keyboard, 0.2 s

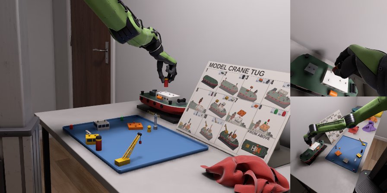R 101 241 1443, 2 100 -1, 88 -1 47, 11, tips 15 34 124, 24 59 125, 7 61 125, -10 42 56. Base. Camera 397, 1 22 98, 100 -2 0

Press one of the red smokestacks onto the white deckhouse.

> x11
